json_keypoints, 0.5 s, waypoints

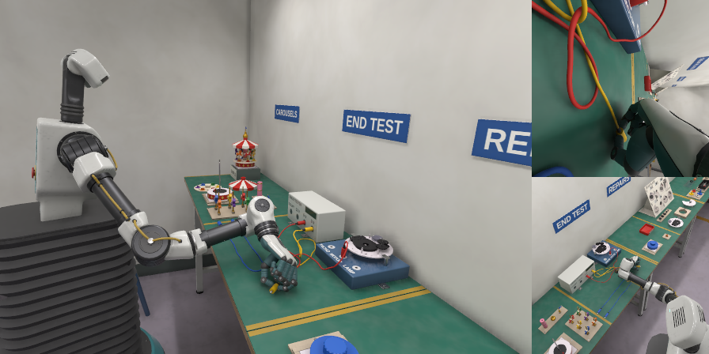R 389 -655 801, -55 -27 -79, 43 -90 0, 3, tips 18 33 106, 19 59 107, 7 43 71, -10 40 63, -21 39 57. Base. Camera -52 -1199 1281, 58 78 -25, 81 -59 3
{"arm": {"points": [454.8, -623.0, 895.6, 383.7, -644.9, 800.7, 393.7, -665.5, 800.8], "thumb": [17.8, 33.1, 105.8], "index": [18.8, 58.6, 107.2], "middle": [6.6, 43.3, 71.1], "ring": [-9.6, 40.2, 62.9], "little": [-20.6, 38.9, 56.9]}, "base": [0.0, 0.0, 0.000]}

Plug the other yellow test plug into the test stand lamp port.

{"arm": {"points": [454.5, -623.5, 910.7, 383.8, -646.6, 816.0, 392.5, -664.6, 816.0], "thumb": [18.2, 35.5, 105.0], "index": [18.8, 56.2, 106.5], "middle": [6.7, 44.3, 67.2], "ring": [-10.5, 41.2, 59.0], "little": [-20.1, 39.9, 54.4]}}
